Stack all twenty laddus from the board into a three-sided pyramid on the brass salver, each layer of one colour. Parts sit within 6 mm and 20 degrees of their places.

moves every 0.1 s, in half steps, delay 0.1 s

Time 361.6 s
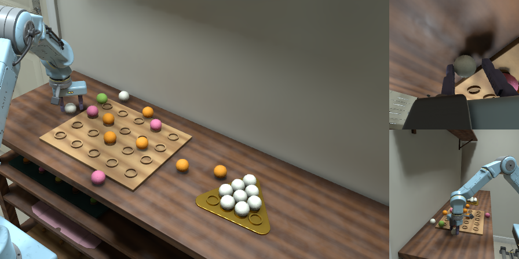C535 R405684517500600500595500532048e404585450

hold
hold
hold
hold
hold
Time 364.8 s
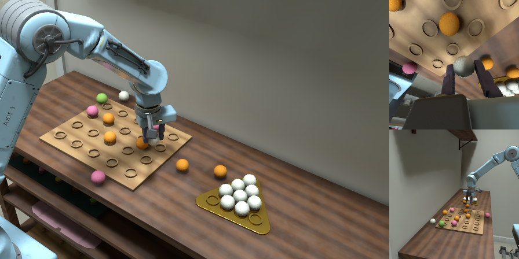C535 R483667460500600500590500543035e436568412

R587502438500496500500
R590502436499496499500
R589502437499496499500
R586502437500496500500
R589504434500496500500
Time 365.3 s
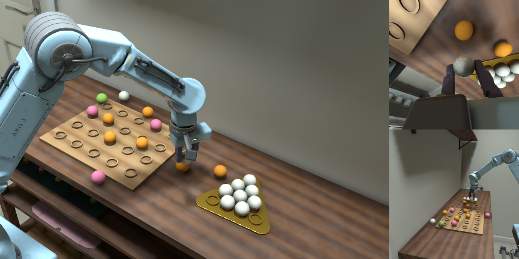C535 R507667443500600500589500546035e448572406

R587504438
R587504438501496499500
R590506436
R587506436500496500500
R584508438
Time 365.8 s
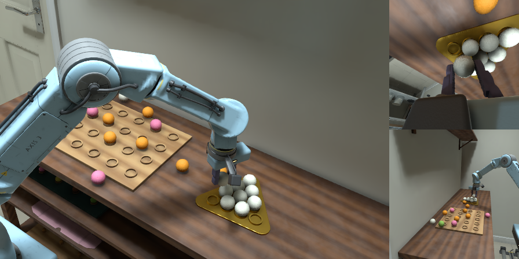C535 R532668425500600500587500549035e463580398

R577514445499496499500
R562516455
R543514470500498500500
R528510478500498500500
R513506491
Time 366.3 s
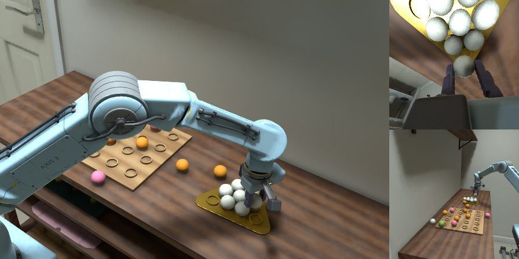C535 R550672412500600500586500551035e475592393

R504502499
hold
hold
R500520500
R501538501
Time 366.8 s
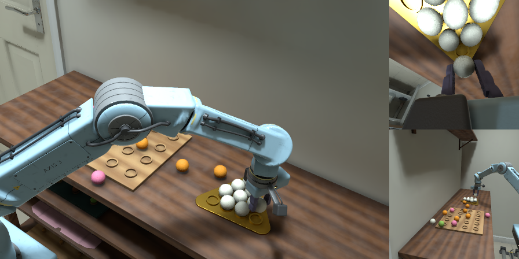C535 R552673410500600500585500552035e477593392

R501542501
R500530500
R500522500
R501516499
R500508500
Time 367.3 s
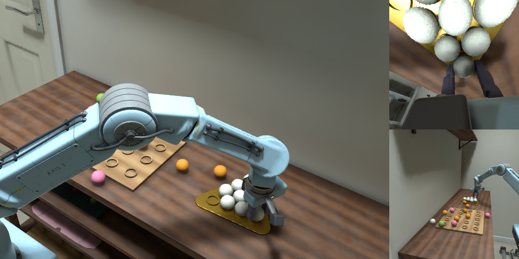C535 R552682410500600500585500552035e479597392

R500502500500500500513
hold
hold
hold
hold
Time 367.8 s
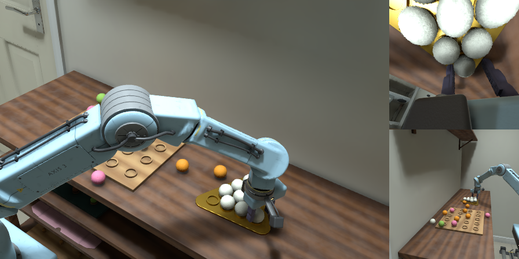C535 R552683410500600500585500552048e479597392

hold
R499482499
R494462500
R487446509501504499500
R477448528501510499500
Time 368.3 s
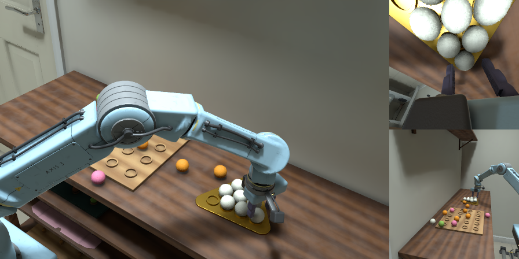C535 R552679410500600500585500552048e478595392

R457464554504514499500
R439482579504516499500
R433494587504518499500
R431496588504518499500
R430496587503518500500e453472550
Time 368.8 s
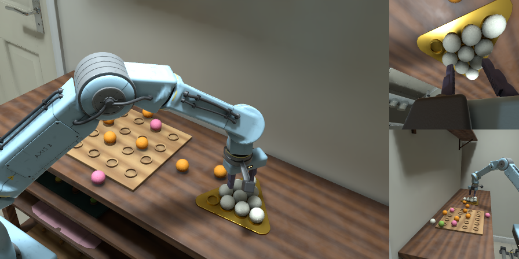C535 R539670426502600503591497540048e468585399

R431496588503518500500
R432498590504516499500
R433496587504516499500
R434496585504518499500
R431498588504518499500
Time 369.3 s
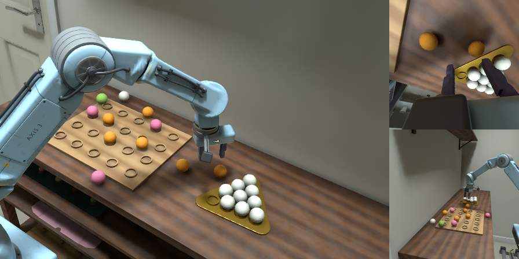C535 R519669452504600506597495523048e456579411

R431500588504516499500
R431498588504516499500
R431498588504518502500
R431500588504518502500
R434502588504516499500
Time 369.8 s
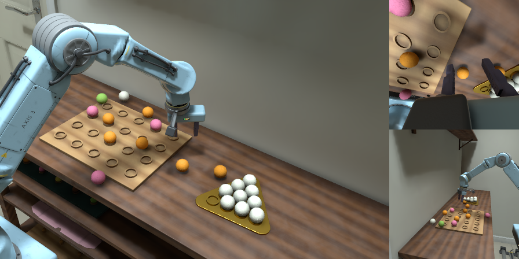C535 R500669476505599509600494506048e445577422

R434500588504516499500
R434500585506518500500
R433502587506518500500
R432502590504516502500
R432504590504516502500
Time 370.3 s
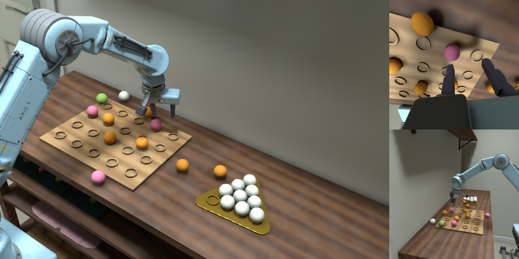C535 R482669501508599512599494489048e435580434

R434504588506518500500
R433504587506518500500
R433506587506516500500
R434508588506516500500
R434510588506516500500
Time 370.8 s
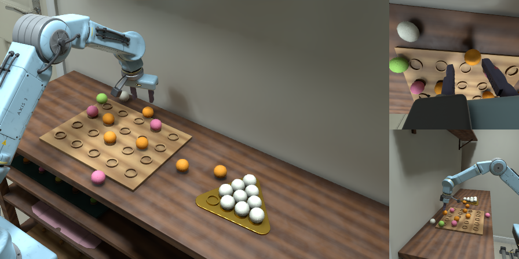C535 R463670525509598516596495473048e424587448

R437514586504516502500
R442514576504518502500
R455510561506516500500
R469506544506512500500
R477506531504510502500
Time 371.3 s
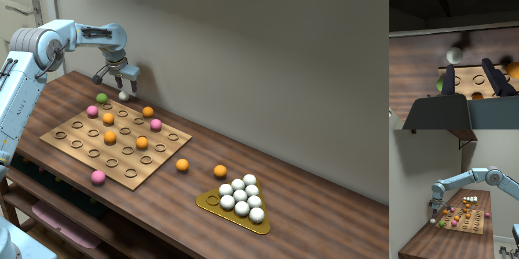C535 R449673543511598518591497460048e415600460

R489502515
hold
R500500500
hold
hold
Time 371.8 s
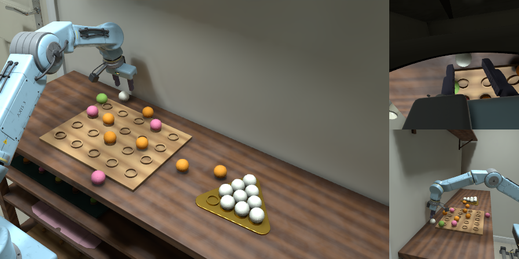C535 R446674548511598519589498455048e414604463

hold
R499522499
R496540496
R497544497
R499532499
R501522499
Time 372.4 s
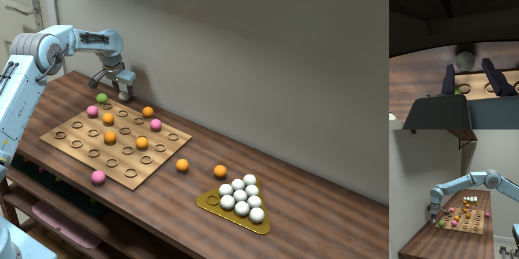C535 R445680547511598519590498456048e413605464

R504514499
R503508497
R500506500
Re491502502
R500500500
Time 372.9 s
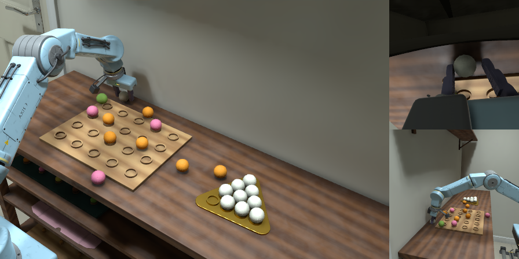C535 R446684547511598519590498456048e414606464

hold
R501500499500502500485
hold
hold
hold
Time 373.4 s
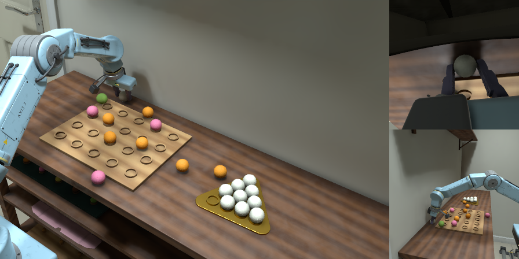C535 R446685547512598519589498455037e413607465

hold
hold
R500480500500500500497
R501460499
R508446491500506503500
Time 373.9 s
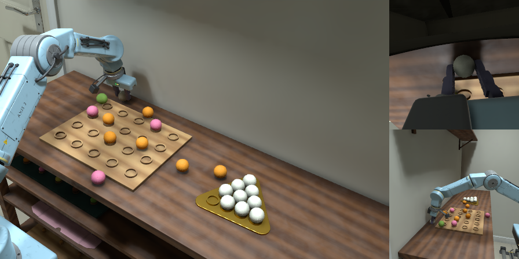C535 R446683547512598519589498455035e413606464

R517440480498512504500
R535446452498516504500
R549462429500518506500
R559478416498520507500
R559488416497520505500
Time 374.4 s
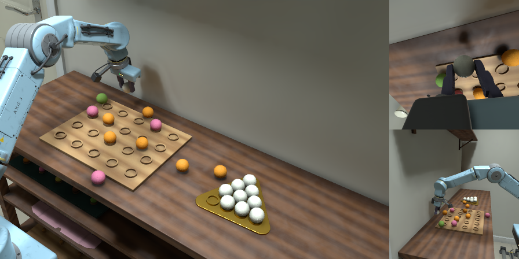C535 R451670539511598517584500447035e415595457

R562494416497520505500
R562494416497520505500
R562494413498520504500
R562494413498520504500
R560496414497520505500
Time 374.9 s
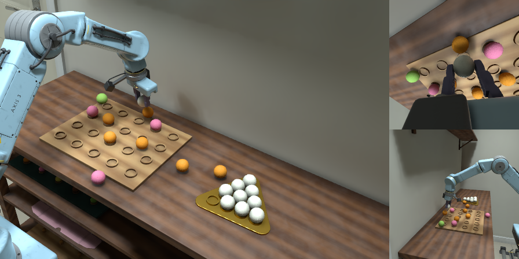C535 R470667514508599514571504430035e422583445

R562500416497520505500
R560498414497520505500
R562500413497520505500
R563500414497518503500
R563502412497520503500
